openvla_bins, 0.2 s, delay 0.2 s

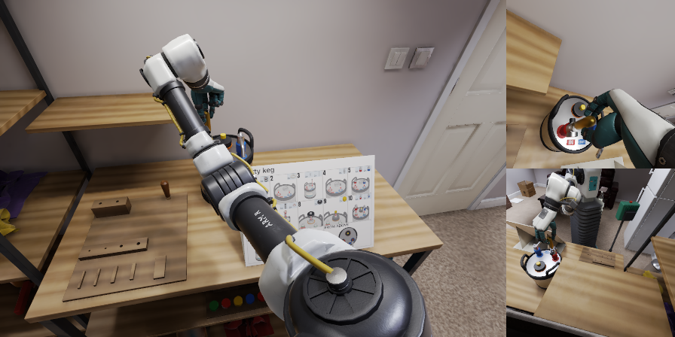R -142 -157 741, -2 78 62, 23 -61 76, 21, tips 15 29 124, 24 65 126, 7 65 125, -10 43 57, -22 42 52. Base. Head -56 38. Camera 699, 2 -78 -63

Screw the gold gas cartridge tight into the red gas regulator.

128 128 128 131 63 75 56 128 128 128 128 128 128 128 128 128 128 127 131 128 128 130 128 128 128 128 128
